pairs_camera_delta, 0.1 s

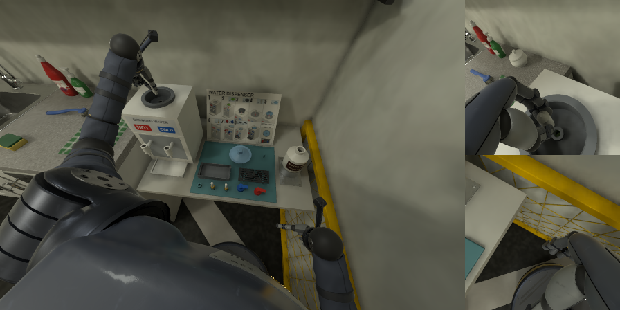R 222 278 592, -49 21 85, 85 34 40, 96, tips 15 -12 123, 21 106 124, 4 106 125, -13 107 122, -28 104 102. L -336 -289 659, 18 37 91, 78 51 -37, 11, tips 15 -34 124, 24 -60 126, 5 -60 125, -10 -42 56, -22 -42 51. Base. Head 28 54. Camera 763, 0 -59 -81

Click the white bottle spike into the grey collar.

R: position x=+0 y=+0 z=+0 | L: position x=+1 y=+4 z=+4 rotation rx=+0.5 ry=-0.6 rz=+0.4 grip=-10 thumb thumb_x=+3 thumb_y=-27 thumb_z=-12 index index_x=-3 index_y=+14 index_z=-5 middle middle_x=+0 middle_y=+14 middle_z=-7 ring ring_x=+0 ring_y=+0 ring_z=+0 little little_x=+1 little_y=+1 little_z=+1 | base forward=+0 left=+0 turn_left=+0.0 | head pan=-0.1 tilt=+0.0
